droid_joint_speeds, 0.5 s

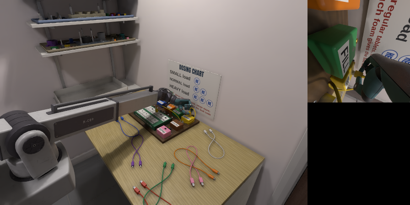R joints -7 77 300 -72 -69 25, 868 -94 73, -23 -86 -47, 96 -26 2, 0, tips 16 38 104, 19 60 103, 7 33 70, -8 29 65, -17 31 56. Torso joints 702. Base. Camera 58 -603 693, 60 63 -49, 72 -70 -3

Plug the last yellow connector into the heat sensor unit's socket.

[0.00, -0.02, 0.003, -0.01, 0.00, 0.02, 1.00, 0.000, 0.000, 0.000, 0.000, 0.000, 0.000, 0.000, 0.000, 0.000, 0.000, 0.000, 0.000, 0.000, 0.000, 0.000, 0.000, 0.000, 0.000, 0.000]
